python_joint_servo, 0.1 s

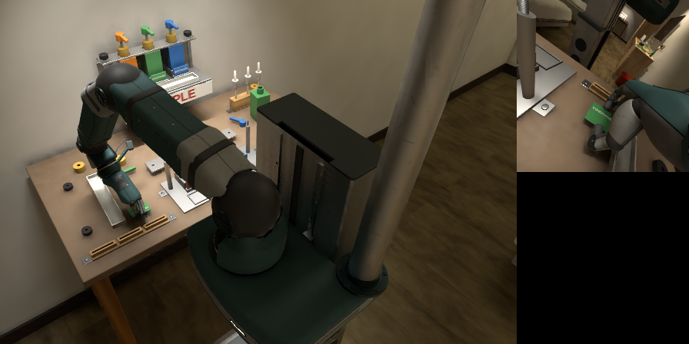R joints 80 70 73 75 -166, 113 -451 852, -15 1 -99, 3 100 0, 21, tips 17 21 107, 17 71 108, 6 44 65. Torso joints 750. Base. Camera 327 365 1720, -46 -58 -67, -79 61 2
arm.servo_j([1.404, 1.215, 1.282, 1.307, -2.894])
arm.gripper.move(0.021)
arm.move_thumb(0.017, 0.021, 0.107)
arm.move_index(0.017, 0.071, 0.108)
arm.move_middle(0.006, 0.044, 0.065)
torso.move(0.750)
base.move(0.000, 0.000, 0.000)

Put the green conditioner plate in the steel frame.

arm.servo_j([1.402, 1.202, 1.291, 1.314, -2.892])
arm.gripper.move(0.006)
arm.move_thumb(0.016, 0.024, 0.105)
arm.move_index(0.017, 0.066, 0.107)
